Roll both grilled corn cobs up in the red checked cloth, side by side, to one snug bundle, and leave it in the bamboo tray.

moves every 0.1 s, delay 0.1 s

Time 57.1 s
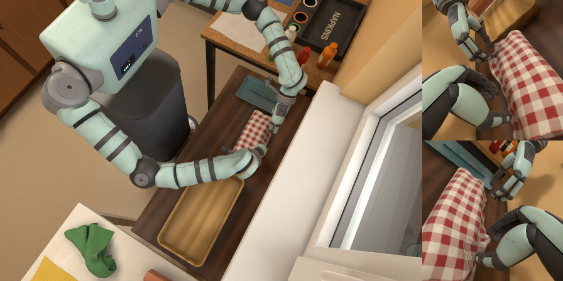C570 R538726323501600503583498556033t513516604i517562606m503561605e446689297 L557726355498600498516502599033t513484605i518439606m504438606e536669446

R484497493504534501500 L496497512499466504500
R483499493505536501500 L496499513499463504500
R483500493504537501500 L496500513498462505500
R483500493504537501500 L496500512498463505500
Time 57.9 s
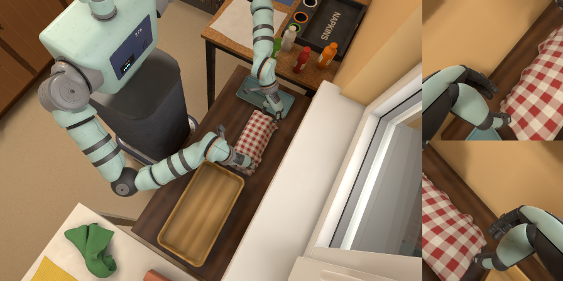C570 R524725317508599512589498455035t513515604i517563606m503563605e431701297 L554726365493599488421502562036t513485605i518437606m504437606e536667457

R493500498502514501500 L498499504500486502500
R496499499500507501500 L499499502500493501500
hold
R499498500500500500500
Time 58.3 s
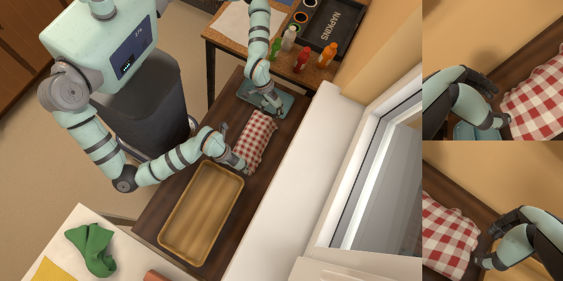C570 R522726316509599512580500439035t513515604i517563606m503563605e431702299 L554726366493599486411500546036t513485605i518437606m504437606e536668457

hold
R499501500 L498500500
R500510501500498500500 L494509501500498500500
R500519503500497500500 L492519502500496500500
R500523502500497500500 L493523502
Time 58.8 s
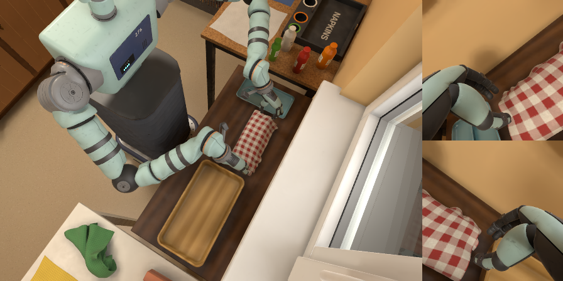C570 R522729316509599512581500441035t513515604i517563606m503563605e430704300 L553729366493599486410500544036t513485605i518437606m504437606e535671456

R500522502 L495522500500499500500
R501516504 L496517498
R501511505 L496510496
R502505506 L496505495
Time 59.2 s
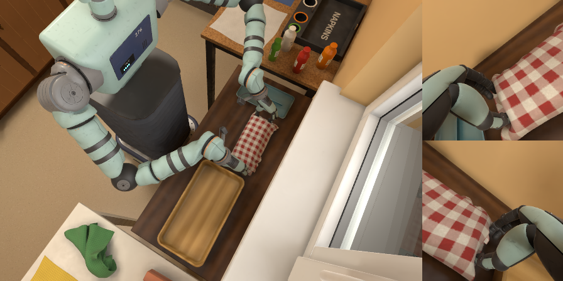C570 R523738318509599513582500443035t513515604i517563606m503563605e430706301 L551738366493599486409500542035t512485605i518437606m504437606e534676455

R502501506 L495502493
R502499505i501500500 L495500494500500500500
R502499505501499500500 L495500494t503500500i501500500
R502499505i503500500 Li502500500
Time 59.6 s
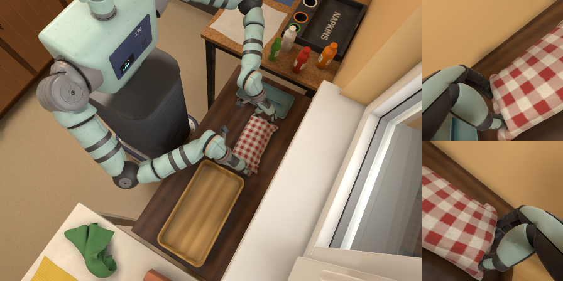C570 R524739319509599512581500442035t511516604i516563605m503563605e431706302 L550739365494599486409500542035t509484604i516437605m504437606e533677453

Lt505501501i503500500
Ri504500500 Lt506501501i504500500
Rt504500501 Lt507501501
Ri505499500 Li505500500
R501495505t504500500 L495496495t508501500
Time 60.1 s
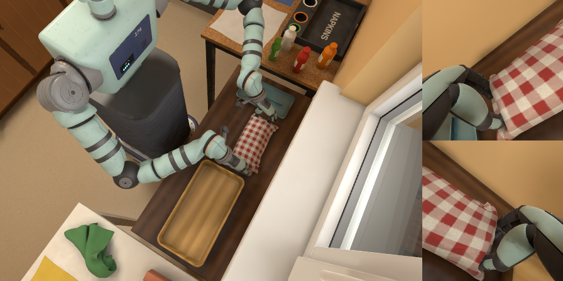C570 R524739319509599513581500442035t511516605i516564605m503563605e431706302 L550739365494599486409500541035t510484605i516437605m504437606e533677453

R501491505t505500500i505499500 L495492495i505500500
R501485506i505498500 L495485495t508501500
R501479507 L495478495i505501500
R500474507t506500500i505497500 L494473495
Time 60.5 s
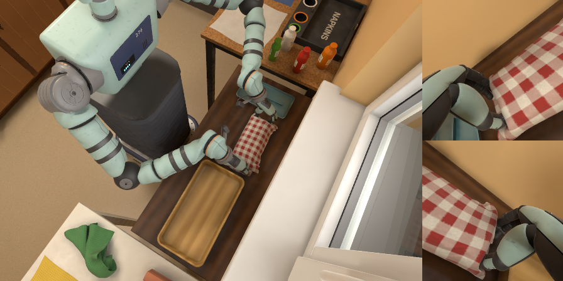C570 R524735318508599513581500442036t511516604i517565605m503563605e431705302 L551735365494599487409500541036t512485604i517436605m504437606e534675454

R501472507i504496500 L494471495t507500500i505502500
R501472507 L495472495t508500500
R501475507t506499500i504496500 L495474494
R502484507t506499500 L495483494
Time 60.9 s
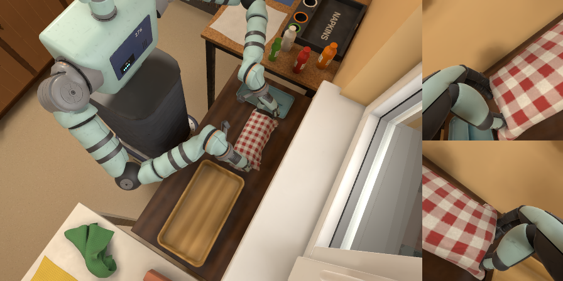C570 R524725318509599512581500441035t511516604i517564605m503563605e434703301 L551725365494599487409500541036t512484604i518436605m504437606e536669455

Rt507499500
Ri504497500 L494495495i504502501
hold
Rt507500500
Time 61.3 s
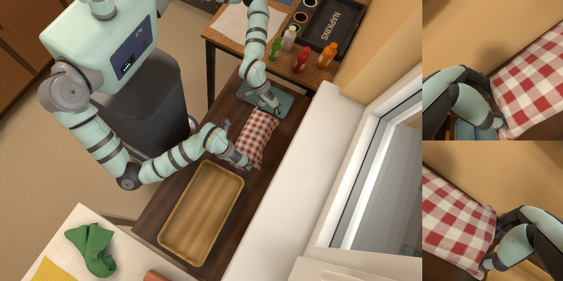C570 R524723318509599512581500441036t512515604i518563605m503563605e434702301 L551723365494599487409500541035t512484604i518437606m504437606e536669455

Rt508500500 Li504502500
R498495504i504496500 L492494491
R492489495 L486488482i504502499
R485485485 L478484472e503496472
